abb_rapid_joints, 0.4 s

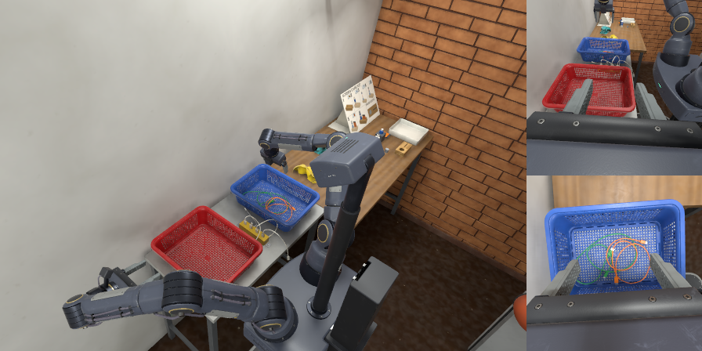R joints 33 32 40 84 -65 82 -73, 507 -399 1077, 1 -40 -92, -100 -6 1, 100. L joints 48 29 5 71 41 115 52, 402 383 1173, 4 -97 -26, -100 -3 -3, 60. Torso joints 573. Base. Camera -246 674 2157, 46 -60 -66, -76 -65 6
T_ROB_R: MoveAbsJ [32.7,32.0,39.6,84.4,-64.5,82.0,-73.3], vmax, fine, tool0;
T_ROB_R: g_MoveTo 100.4;
T_ROB_L: MoveAbsJ [48.4,29.2,4.9,71.5,40.6,115.0,52.1], vmax, fine, tool0;
T_ROB_L: g_MoveTo 60.2;
Set_torso [572.9];
Set_base [0.0,0.0,0.0];

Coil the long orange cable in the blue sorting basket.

T_ROB_R: MoveAbsJ [32.4,31.9,39.5,84.2,-64.6,82.0,-72.1], vmax, fine, tool0;
Set_base [-0.1,0.0,0.0];
